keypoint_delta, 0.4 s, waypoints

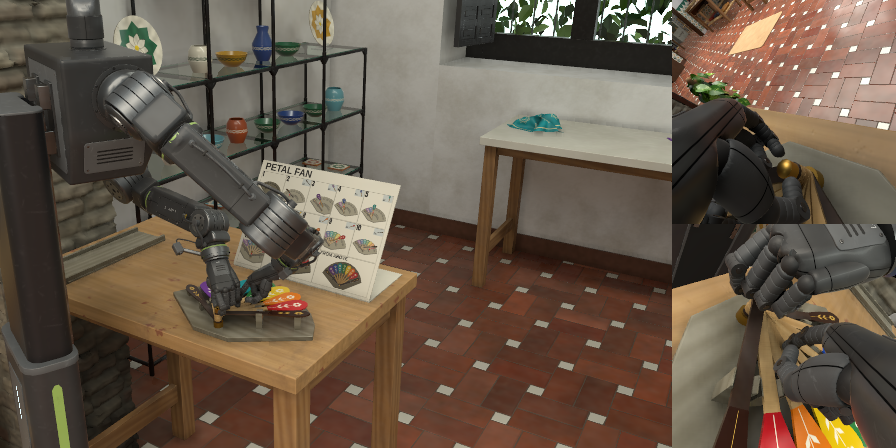R -157 754 1429, -2 100 1, -93 -2 36, 0, tips 27 66 79, 24 93 102, 4 34 54, -8 31 49, -19 32 45. L -248 751 1394, 0 100 0, -42 0 91, 12, tips 14 -22 90, 14 -57 92, 6 -36 62, -8 -34 56, -18 -33 50. Base. Camera 1639, 1 36 93, 100 -2 0

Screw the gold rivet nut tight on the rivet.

R500502500499500500499500500t501499500i500499500m500500500r500500501l500500500 L500500500503499494497499506t500495501i501505500m500500500r500500500l500500500 B500500500
